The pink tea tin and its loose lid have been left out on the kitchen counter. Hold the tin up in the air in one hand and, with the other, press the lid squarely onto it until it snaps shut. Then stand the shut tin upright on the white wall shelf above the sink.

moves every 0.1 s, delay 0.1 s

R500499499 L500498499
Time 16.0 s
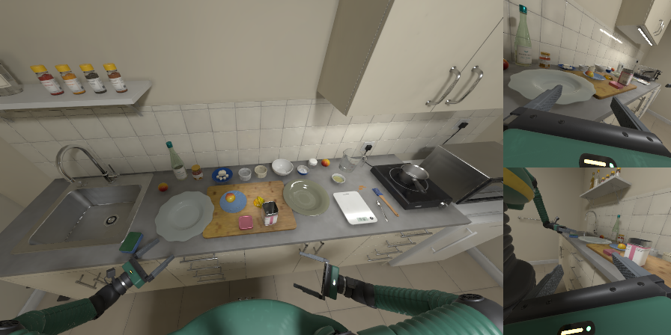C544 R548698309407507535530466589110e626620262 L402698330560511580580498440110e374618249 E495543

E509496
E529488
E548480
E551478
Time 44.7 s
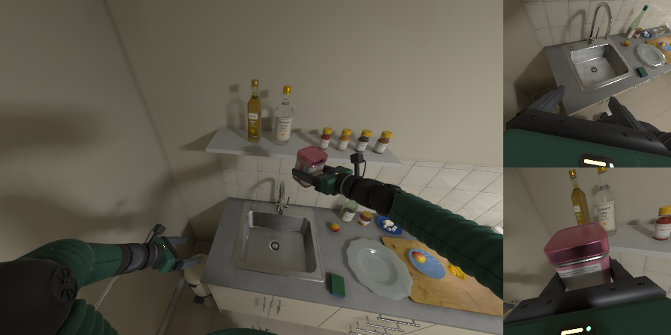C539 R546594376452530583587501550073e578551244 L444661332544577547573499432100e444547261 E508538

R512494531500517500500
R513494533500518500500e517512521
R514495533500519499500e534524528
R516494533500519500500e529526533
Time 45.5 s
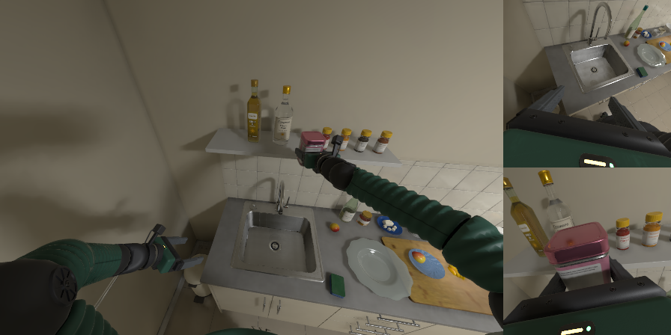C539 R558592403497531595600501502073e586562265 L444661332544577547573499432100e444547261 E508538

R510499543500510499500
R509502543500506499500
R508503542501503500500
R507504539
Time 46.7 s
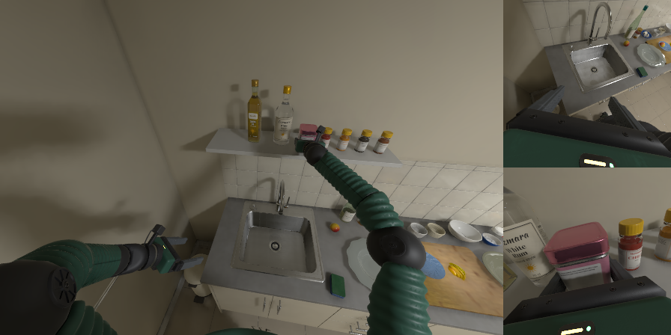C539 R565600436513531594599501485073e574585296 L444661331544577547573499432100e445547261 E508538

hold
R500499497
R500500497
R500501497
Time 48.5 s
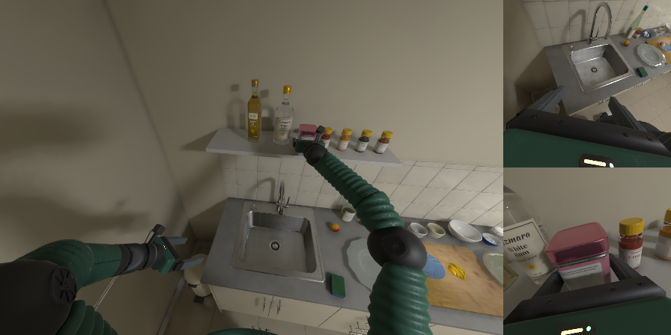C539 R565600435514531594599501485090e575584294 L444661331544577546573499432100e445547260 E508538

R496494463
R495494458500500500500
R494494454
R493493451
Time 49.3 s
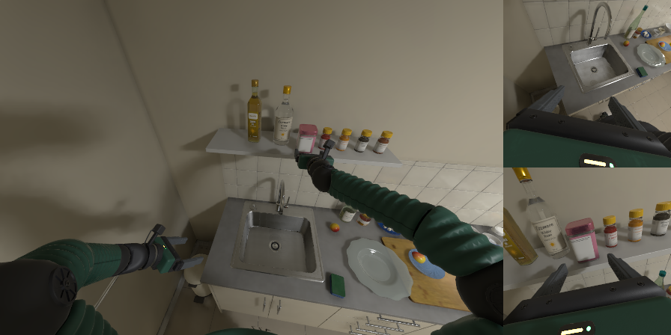C539 R560596402514530594599501486090e581560266 L444661332544577546573499432100e445547261 E508538

R498497484e499494488
hold
hold
hold
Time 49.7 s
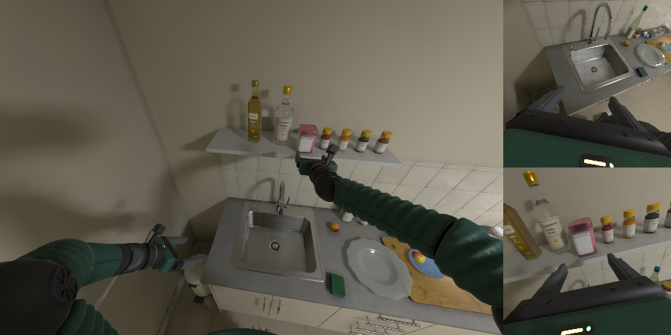C539 R559595394514531594599501485090e580556260 L444661332544577547573499432100e445547262 E508538

R500498498
R500498497
R500498497
hold
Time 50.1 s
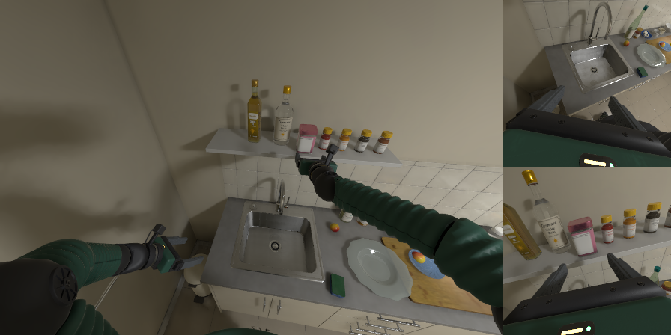C539 R559595394514531594599501485090e580556259 L444661332544577546573499432100e445547261 E508538

hold
hold
hold
hold
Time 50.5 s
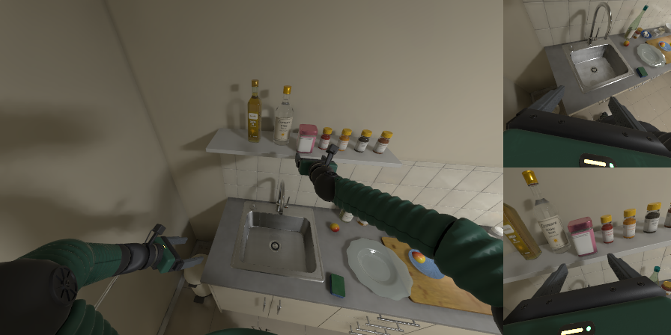C539 R559595394514531594599501485090e580556260 L444661332544577547573499432100e445547261 E508538

hold
hold
hold
hold
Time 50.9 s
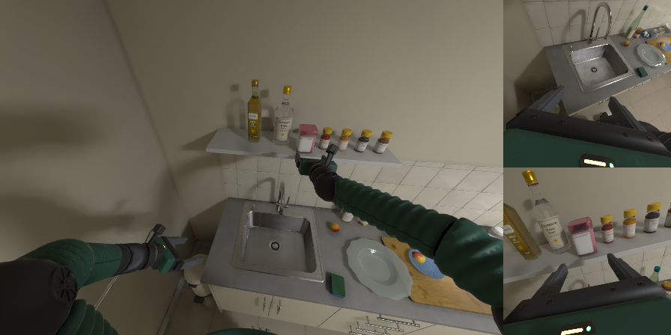C539 R559595394514531594599501485090e580556260 L444661332544577547573499432100e445547261 E508538

hold
hold
hold
hold
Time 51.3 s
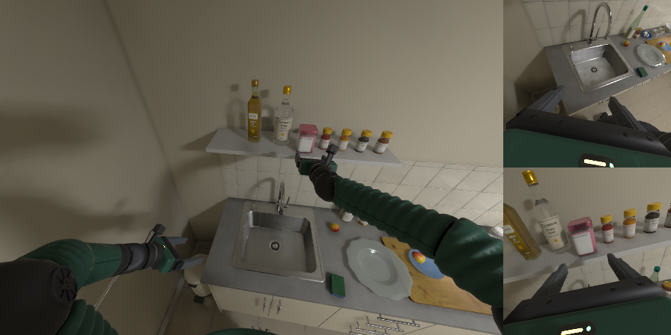C539 R559595394514531594599501485090e580556260 L444661332544577547573499432100e445547261 E508538

done
